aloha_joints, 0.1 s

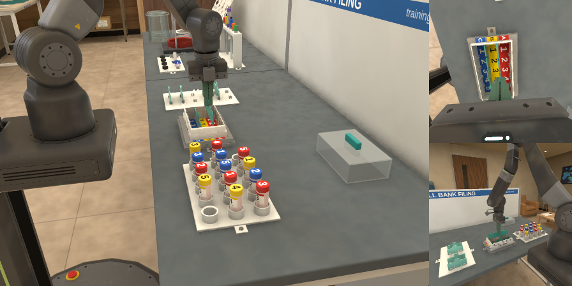R joints -30 42 105 3 32 -63, 443 152 106, 0 4 -100, 100 1 0, 1. Torso joints 525. Base. Camera 288 -889 502, 14 88 -46, 98 -18 -3
[-0.519, 0.728, 1.831, 0.056, 0.563, -1.107, 0.01, 0.525, 0.000, 0.000, 0.000]

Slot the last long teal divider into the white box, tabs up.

[-0.515, 0.739, 1.832, 0.057, 0.550, -1.113, 0.00, 0.525, 0.000, 0.000, 0.000]
